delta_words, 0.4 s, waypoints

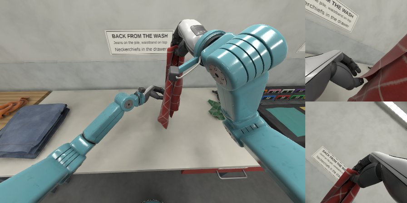R 77 107 367, -13 65 75, -10 -76 64, 0, tips 17 44 122, 23 57 125, 5 53 123. L 70 353 436, 94 34 0, 0 0 -100, 15, tips 15 -33 124, 21 -62 125, 4 -63 125. Base. Head 0 42. Camera 1448, 0 67 74, 100 0 0

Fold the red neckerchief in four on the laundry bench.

R right 0t502523488i497481492m500497499 L near 5 close 10t500496500i500507499m500505499 B500500500 E500501
